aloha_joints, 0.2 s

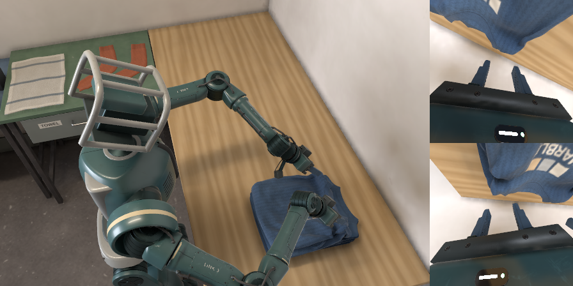R joints 67 36 -72 88 -139 64 34, 645 -170 983, 66 6 -75, -29 94 -18, 48. L joints 90 14 -106 77 50 -56 -86, 647 24 990, 68 -6 -73, -13 97 -21, 48. Torso joints 449. Base. Camera 148 -714 2114, 12 64 -76, 97 -22 -3
[1.578, 0.244, -1.855, 1.352, 0.876, -0.986, -1.499, 0.44, 1.177, 0.625, -1.263, 1.529, -2.419, 1.114, 0.594, 0.44, 0.449, 0.000, 0.000, 0.000]

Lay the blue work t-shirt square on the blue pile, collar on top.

[1.547, 0.240, -1.817, 1.328, 0.873, -1.011, -1.380, 0.44, 1.197, 0.625, -1.293, 1.504, -2.380, 1.091, 0.452, 0.44, 0.449, 0.000, 0.000, 0.000]
